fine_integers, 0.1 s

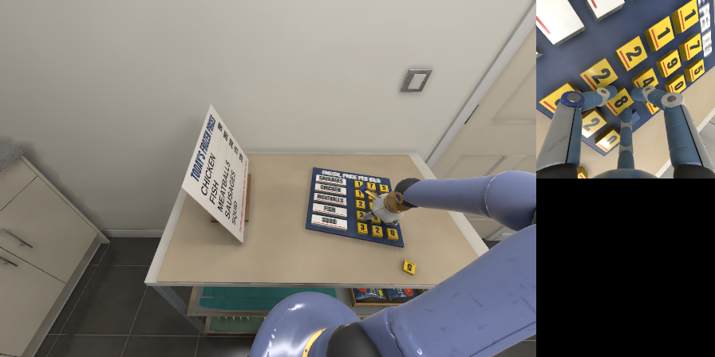R 479 -222 40, 39 -10 -92, 27 -94 21, 27, tips 0 -23 145, 15 9 144, -20 13 146. Base. Camera 20 152 682, 70 1 -71, 1 -100 0
47904,-22209,3993,28912,4675,5612,2702,0,-2275,14529,1509,871,14379,-2046,1320,14639,0,0,0

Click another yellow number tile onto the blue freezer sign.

47909,-22285,3717,28901,4668,5586,1008,0,-1675,14339,1108,675,14185,-1097,320,14138,4,-8,0
